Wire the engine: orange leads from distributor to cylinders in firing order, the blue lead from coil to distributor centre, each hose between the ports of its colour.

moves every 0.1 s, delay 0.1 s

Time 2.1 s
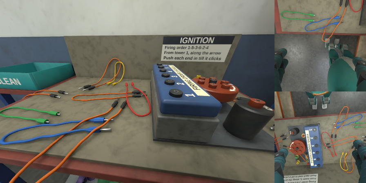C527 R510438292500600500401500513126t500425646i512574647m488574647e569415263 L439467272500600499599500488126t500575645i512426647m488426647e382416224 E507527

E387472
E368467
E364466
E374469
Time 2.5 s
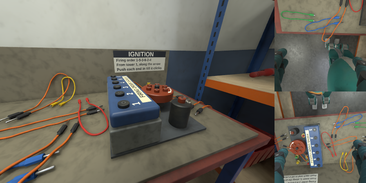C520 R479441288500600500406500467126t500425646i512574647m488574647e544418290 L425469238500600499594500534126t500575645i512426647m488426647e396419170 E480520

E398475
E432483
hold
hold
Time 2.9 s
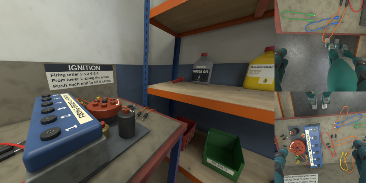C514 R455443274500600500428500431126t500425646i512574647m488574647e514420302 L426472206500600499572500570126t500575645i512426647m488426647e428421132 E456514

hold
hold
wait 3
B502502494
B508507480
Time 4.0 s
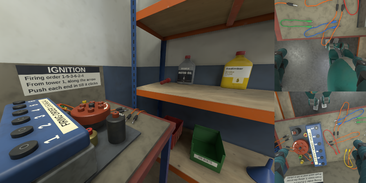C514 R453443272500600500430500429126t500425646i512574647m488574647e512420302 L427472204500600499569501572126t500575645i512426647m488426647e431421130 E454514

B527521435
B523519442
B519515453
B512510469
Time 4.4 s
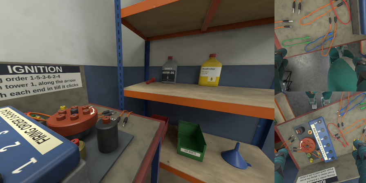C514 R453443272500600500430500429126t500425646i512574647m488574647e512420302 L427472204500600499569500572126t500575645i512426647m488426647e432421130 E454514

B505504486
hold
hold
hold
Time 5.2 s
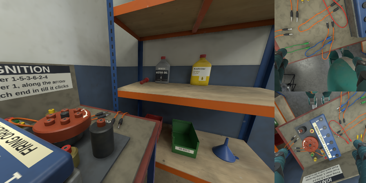C514 R453443272500600500430500429126t500425646i512574647m488574647e512420302 L427472204500600499569500572126t500575645i512426647m488426647e431421130 E454514

R502506504500502500500t500503500i500497500m500497500e506499504
R503514511500504500500t500512500i500489500m500489500e513498509
R505524519500507500500i500488500m500488500e521497514
R507533526500509500500t500510499i500489499m500489499e522504520
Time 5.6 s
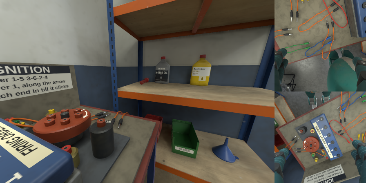C514 R454446274500600500428500431124t500429646i512570647m488570647e515420304 L427472204500600500569500572126t500575645i512426647m488426647e431421130 E454514

R509541532500512500500t500507499i500490499m500490499e521515527
R510547536500513500500t500506500i500489500m500489500e522521530
R510549537500514500500t500506500i500488500m500488500e523520527
R510548536500514500500t500506500i500487500m500487500
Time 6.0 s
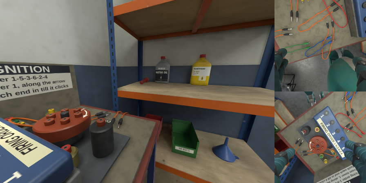C514 R458463287500600500417500444098t500441645i512556646m488556646e524425315 L427472204500600500569500572126t500575645i512426647m488426647e431421130 E454514

R509543532500512500500t500507500i500488500m500488500
R508534527500510500500t500508500i500488500m500488500
R506525519500507500500t500509500i500488500m500488500
R503517512500505500500t500509500i500488500m500488500
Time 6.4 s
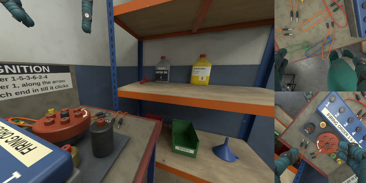C514 R461481301500600500408500460076t500448646i512541647m488541647e532433323 L427472204500600499569500572126t500575645i512426647m488426647e431421130 E454514

R501508506t500509500i500488500m500488500
Rt500509500i500488500m500488500
Rt500511500i500490500m500490500
Rt500512500i500495500m500495500
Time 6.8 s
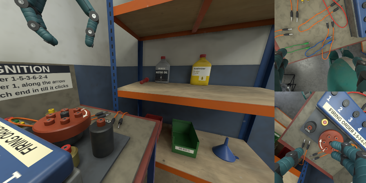C514 R462486305500600500407500464052t500459646i512528647m488528647e534435325 L427472204500600499569500572126t500575645i512426647m488426647e431421130 E454514

Rt500512500i500496500m500496500
Rt500512500i500498500m500498500
Rt500502499i500496499m500496499 L498500500501500500500
Rt500502500i500499500m500499500 L495499499502499500500e499503496
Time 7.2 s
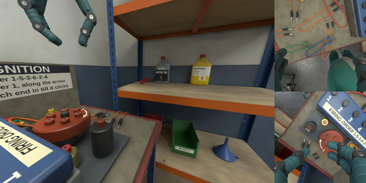C514 R462486305500600500407500464032t500473646i512522647m488522647e534435325 L427472204500600499569500572126t500575645i512426647m488426647e431421130 E454514

Rt500503500i500498500m500498500 L492498498504498501500e499505493
Rt500510498i500495499m500495499 L489497498505497501500e498508490
Rt500501500i500501500m500501500 L486497498506497501500e495512488
Rt500501500 L483498498507497501500e493516487
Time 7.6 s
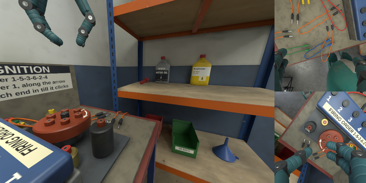C514 R462486305500600500407500464025t500477645i512519646m488519646e534435325 L424471203499600505567497574126t500575645i512426647m488426647e430424127 E454514

L481498499509497501500e492519486
L480499500509498500500e489522488
L479499501509498500500e486524490
L479501504509498500500e485524492
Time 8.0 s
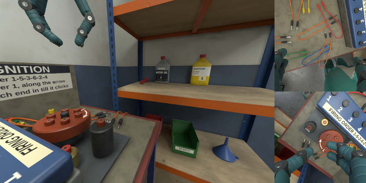C514 R462486305500600500407500464026t500478645i512521646m488521646e534435325 L416470203498599517564488576126t500575645i512426647m488426647e426432121 E454514

L480503507509499500500e483524496
L482505511508501500500e481525500
L484505515508502500500e481524505
L486505519507502500500
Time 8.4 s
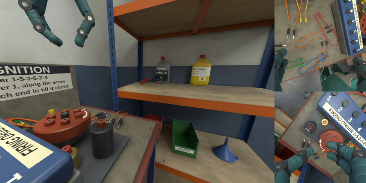C514 R462486305500600500407500464026t500478645i512521646m488521646e534436325 L407472206498595530563478574126t500575645i512426647m488426647e419443120 E454514

L488503521506503501500e479518514
L491505523504504502500e480514516
L494504525503505503500e481510520
L497503525503505502500e483509520
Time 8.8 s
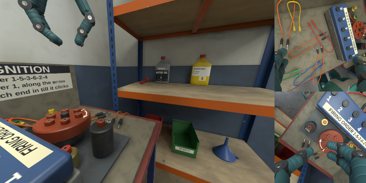C514 R462486305500600500407500464026t500478645i512521646m488521646e534435325 L401474215499592538567472569126t500575645i512426647m488426647e410451125 E454514

L498502524502505502500e486505520
L499501522501504503500e489500520
L501501520501504504500e491500517
L502500517501503503500e492500515
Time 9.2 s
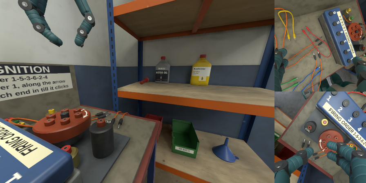C514 R462486305500600500407500464026t500478645i512521646m488521646e534436325 L400475225499592540572473563126t500575645i512426647m488426647e403453134 E454514

L502500513500503502500e494499512
L501499509500502502500e497497508
L501500505e499498503
Le500499501
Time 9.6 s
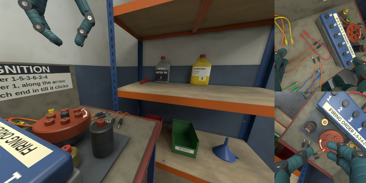C514 R462486305500600500407500464026t500478645i512521646m488521646e534435325 L400475231497591541576476560126t500575645i512426647m488426647e401453140 E454514

hold
hold
E503500
E519500
E548500
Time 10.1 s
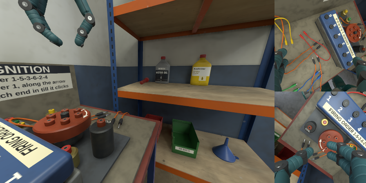C514 R462486305500600500407500464026t500478645i512521646m488521646e534436325 L401475232497591541576476560126t500575645i512426647m488426647e400453140 E454514

E582500
E609500
E621499
E613499
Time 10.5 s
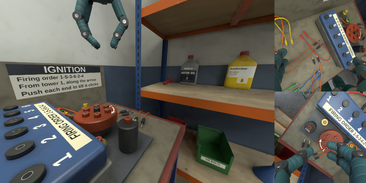C514 R486486312500600500400500491026t500478645i512521646m488521646e560436312 L406475259508591540590476536126t500575645i512426647m488426647e381453172 E470514

E588499
hold
hold
hold
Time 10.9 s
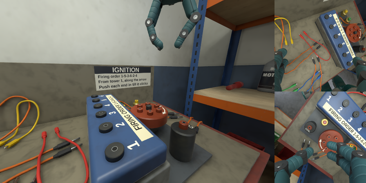C514 R522486311500600500405500532026t500478645i512521646m488521646e590436281 L428475295524591533597476497126t500575645i512426647m488426647e369453225 E494513

hold
hold
hold
hold
R504506503500502500500t500501500
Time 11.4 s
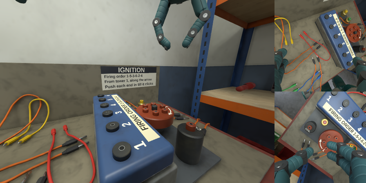C514 R525486310500600500406500535026t500478645i512521646m488521646e592436278 L430475297525591533597476494126t500575645i512426647m488426647e369453228 E496513

R510513506500504500500t500505498i500496499m500496499
R518522511500506500500t500502500i500498500m500498500
R524530515500508500500t500507498i500494499m500494499
R529539519500511500500t500498501i500501501m500501501e518516498
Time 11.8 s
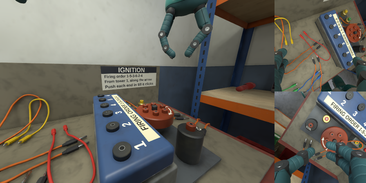C514 R530493314500600500409500541021t500481644i512519646m488519646e595438278 L430475297525591533597476494126t500575645i512426647m488426647e369453228 E496513

R533544522500513500500e519517497
R535546523500513500500e518520498
R535546522500512500500e517522498
R534547521501511500500e513522499
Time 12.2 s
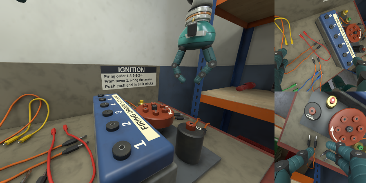C514 R544512323500600499418500557023t500479645i512519647m488519647e602446278 L430475297525591533597476494126t500575645i512426647m488426647e369453228 E496513

R531548521501510500500e510521500
R525544517500507500500
R519539512500503500500
R512527508
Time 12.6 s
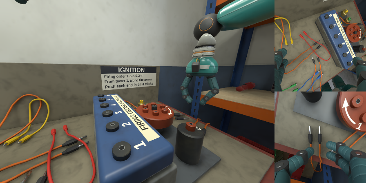C514 R557532331500600499426501567023t500479645i512519647m488519647e606456278 L430475297525591533597476494126t500575645i512426647m488426647e369453228 E496513

R507518505
R502509502
R500503500
hold
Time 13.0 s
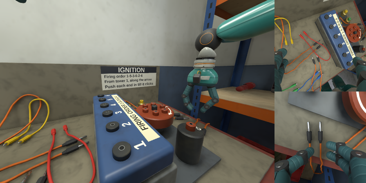C514 R559539333500600500426500567023t500479645i512519647m488519647e607460279 L430475297525591533597476494126t500575645i512426647m488426647e369453228 E496513

hold
R497506497502501498500
R494514494505502496500
R491523491507502494500
R490528491507502493500e491504507
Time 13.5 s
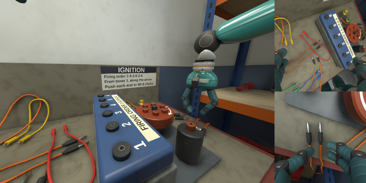C514 R558542331503600503427500568023t500479645i512519647m488519647e607461279 L430475297525591533597476494126t500575645i512426647m488426647e369453228 E496513

R494528494505502494500
R498524499503501497500
R501520500
R501515501
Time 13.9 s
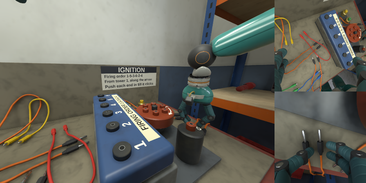C514 R556553329511599511428500570023t500479645i512520647m488520647e603464282 L430475297525591533597476494126t500575645i512426647m488426647e369453228 E496513

R501508500
hold
R500500500
hold
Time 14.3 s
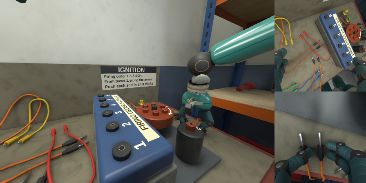C514 R556557329511599511428500570023t500479645i512520647m488520647e603466282 L430475297525591533597476494126t500575645i512426647m488426647e369453228 E496513

Rt500503500i500495500m500495500
R500502500t500504500
R500504500i500494500m500494500
R500504500t500504501i500494500m500494500
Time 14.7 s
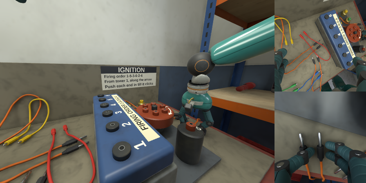C514 R556557329511599511428500570019t500481645i512517647m488517647e603466282 L430475297525591533597476494126t500575645i512426647m488426647e369453228 E496513

Rt500504501i500495500m500494500
Rt500505500i500495500m500494500
Rt500500499i500494500m500499500
Ri500494500m500500499
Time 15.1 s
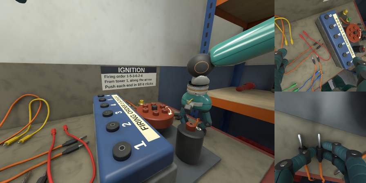C514 R556558330511599511428500570011t500484646i512512647m488512648e603467283 L430475297525591533597476494126t500575645i512426647m488426647e369453228 E496513

Rt500505498i500498499m500495498
Rt500512496i500495497m500491497
Rt500517494i500492496m500488496
Rt500516494i500490496m500487495 L500499500
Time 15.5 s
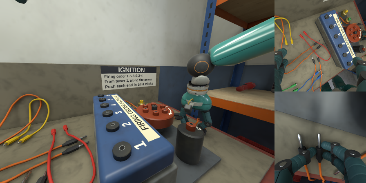C514 R556558330511599511428500570009t500485645i512510647m488511647e603467283 L430475297525591533597476494126t500575645i512426647m488426647e369453228 E496513

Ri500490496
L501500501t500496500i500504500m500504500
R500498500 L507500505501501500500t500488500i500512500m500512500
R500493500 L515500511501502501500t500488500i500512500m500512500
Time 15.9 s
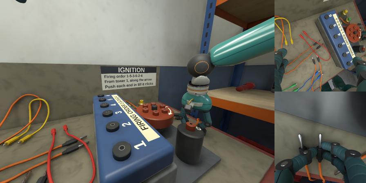C514 R556558329511599511428500570007t500486645i512510646m488511647e603467283 L430475297525591533597476494126t500574646i512427647m488427647e369453229 E496513

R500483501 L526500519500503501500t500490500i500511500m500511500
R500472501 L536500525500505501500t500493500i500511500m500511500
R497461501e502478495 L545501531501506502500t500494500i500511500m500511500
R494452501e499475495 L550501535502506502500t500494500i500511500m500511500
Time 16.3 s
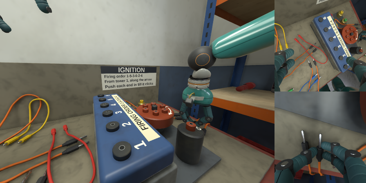C514 R556551329511599511428500570007t500486645i512509646m488511647e604463281 L440475304525591532597477489103t500561646i512441647m488441647e375455243 E496513

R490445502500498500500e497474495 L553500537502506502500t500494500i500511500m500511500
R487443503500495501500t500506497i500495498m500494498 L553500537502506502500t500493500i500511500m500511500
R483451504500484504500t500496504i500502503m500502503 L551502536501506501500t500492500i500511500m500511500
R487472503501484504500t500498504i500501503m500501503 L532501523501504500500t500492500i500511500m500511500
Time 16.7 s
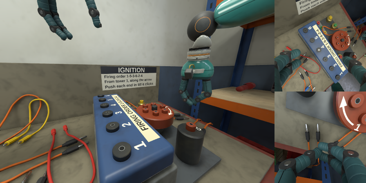C514 R552529330510599512426499567000t500495642i512504644m488503644e603453279 L462476320525592531596481480082t500554646i512454647m488454647e393455264 E496513

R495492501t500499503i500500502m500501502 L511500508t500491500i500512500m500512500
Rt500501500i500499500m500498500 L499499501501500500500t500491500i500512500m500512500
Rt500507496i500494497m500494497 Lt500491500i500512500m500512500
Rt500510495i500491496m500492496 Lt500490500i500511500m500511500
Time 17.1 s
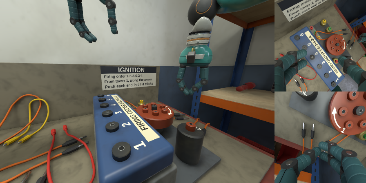C514 R548521331505599514417496556000t500493646i512505647m488504647e604451278 L470476326525592531595482477059t500544646i512467647m488467647e401455270 E496513

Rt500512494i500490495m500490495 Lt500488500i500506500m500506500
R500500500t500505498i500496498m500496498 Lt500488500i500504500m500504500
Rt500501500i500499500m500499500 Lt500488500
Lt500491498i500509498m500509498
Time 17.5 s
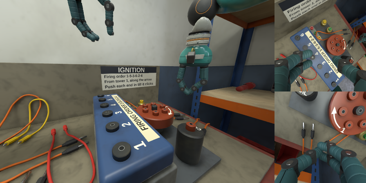C514 R548521331505599514417496556000t500496644i512502645m488502646e604451278 L470476326525592531595482477037t500531646i512477647m488477647e400455270 E496513

R501500500t500501500i500499500 Lt500496500i500501500m500501500
R509502498498502501500t500497500i500503500m500503500 Lt500498500
R518505496495505502500t500490500i500511500m500511500
R531512494492508503500t500485500i500516500m500516500 Lt500499500i500498500m500498500
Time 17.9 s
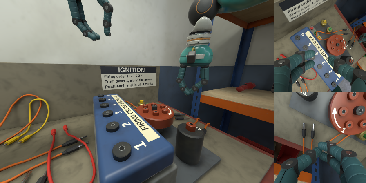C514 R551522330504599511419497558000t500494645i512504646m488504647e606452277 L470476326525592531595482477026t500523646i512480647m488480647e401455270 E496513

R538520492491509504500
R532532492493507503500m500509500
R520539495496504502500
R510534497e504512500
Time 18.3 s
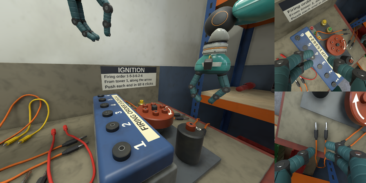C514 R563530327500600501425499566021t500480645i512518646m488518647e612456273 L470476326525592531595482477027t500523646i512479647m488479647e400455270 E496513

R505522499e500504501
R502510500e499502501
R500503500
hold
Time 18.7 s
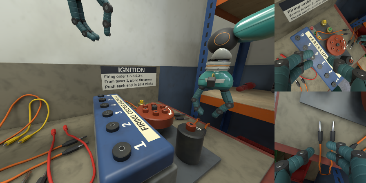C514 R566541327500600500426500567023t500480645i512520646m488520646e613459273 L470476326525592531595482477027t500523646i512478647m488478647e400455270 E496513

hold
R497506497502501498500
R495513494503502496500
R492521492504502495500
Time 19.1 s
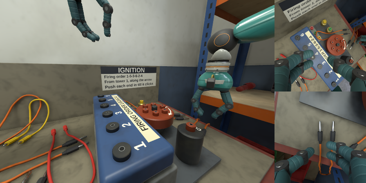C514 R566542326501600501426500568023t500480645i512520646m488520646e613460273 L470476326525592531595482477027t500523646i512478647m488478647e400455270 E496513

R491526492505502495500
R494527494504501497500
R498524498
R501519500
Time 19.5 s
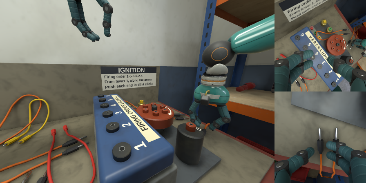C514 R563552323507600507428501569023t500480645i512520646m488520646e611463276 L470476326525592531595482477027t500523646i512478647m488478647e401455270 E496513

R501514500
R502510499
R503506497 L500500500
hold
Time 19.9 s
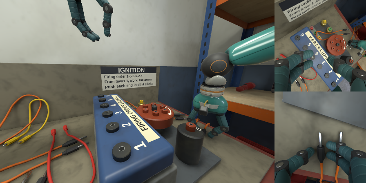C514 R563559323507599507428500569023t500480645i512520646m488520646e611467277 L470476326525592531595482477027t500523646i512478647m488478647e400455270 E496513

hold
Ri500498501
hold
Rt500503501i500497501m500496500
R502503499t500504500i500495500m500495500
